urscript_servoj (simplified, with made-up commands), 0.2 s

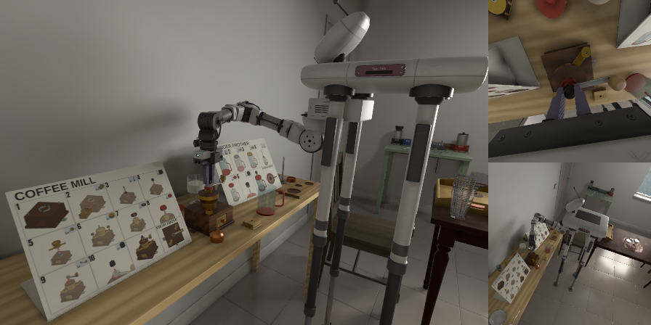R joints -3 106 -90 108 -74 85 111, 484 404 180, -1 1 -100, 1 -100 -1, 18. Torso joints 644. Base. Camera -182 1087 490, 57 -78 -24, -80 -60 3
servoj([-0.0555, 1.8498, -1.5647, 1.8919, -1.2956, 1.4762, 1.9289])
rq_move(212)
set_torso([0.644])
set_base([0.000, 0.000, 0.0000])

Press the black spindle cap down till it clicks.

servoj([-0.0587, 1.8482, -1.5672, 1.8887, -1.2973, 1.4755, 1.9284])
rq_move(254)
set_base([0.000, 0.000, 0.0001])
